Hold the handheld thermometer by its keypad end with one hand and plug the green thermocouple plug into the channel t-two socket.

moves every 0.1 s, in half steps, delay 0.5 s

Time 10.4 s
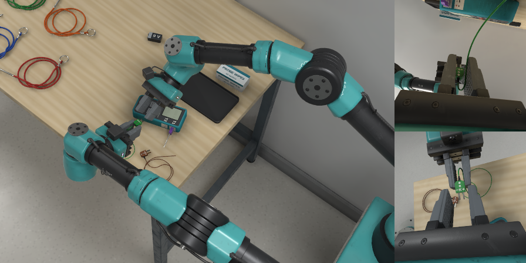C560 R488815445441549436427501568026 L482823439566528570427498569016

R491516527497552514500 L510500498535502532500
R491520529500554500500 L510502498533502533500
R493526528501554485540 L509500501533502533500
R493530528501548474540 L509498501533500533500
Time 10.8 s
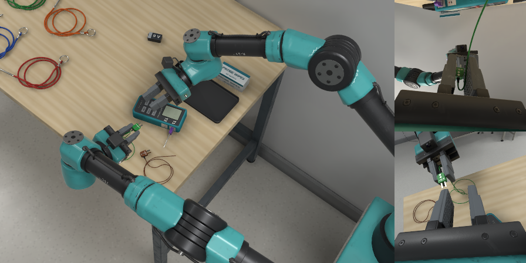C560 R490814453419525448445494583026 L481822436564522574433468567016

R493534526498544467540 L511500500532500535500
R492534524496540461540 L510500498530498536500
R492536524493540458540 L511502500530498536500
R493536526493540458536 L510502498528498537500
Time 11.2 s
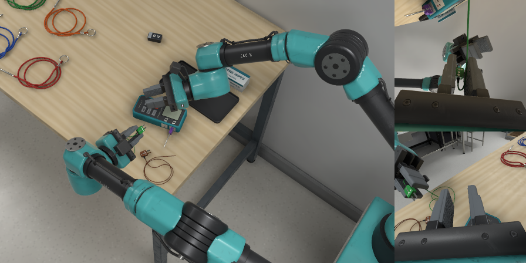C560 R488817459403519483481492598026 L483822436560517578446437555016

R496532523490534461500 L510500498526498535500
R495526517486522467500 L508500499525496533500
R495520510484512474500 L509502501522496530500
R498516507484506480500 L506500500516498526500
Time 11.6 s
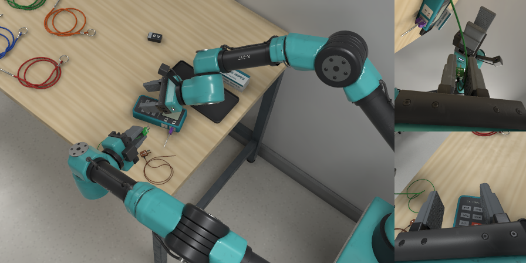C560 R486825465411544514512494599062 L486822436555513583465414537016

R499512503486502486500 L504500499511498519500
R499506503
R498502501497500499500 L500500500503500501500
hold
